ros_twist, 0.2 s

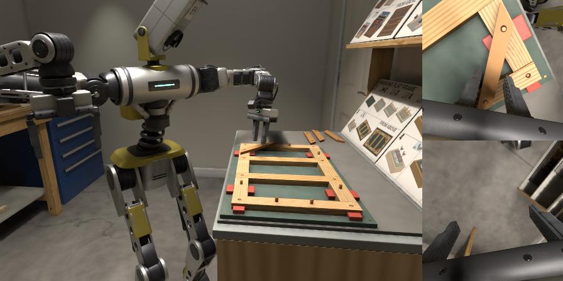R 309 -348 1046, 0 0 -100, 0 100 0, 110. L 259 310 925, 0 -14 -99, -100 1 0, 35. Base. Camera 978 -452 1234, -77 57 -29, 60 80 -2

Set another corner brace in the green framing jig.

right_twist: {linear: {x: 0.000, y: 0.000, z: 0.000}, angular: {x: 0.00, y: 0.00, z: 0.00}}
right_gripper: {position: 0.110}
left_twist: {linear: {x: -0.001, y: 0.000, z: 0.109}, angular: {x: 0.00, y: 0.00, z: 0.00}}
left_gripper: {position: 0.035}
cmd_vel: {linear: {x: 0.000, y: 0.000}, angular: {z: 0.00}}
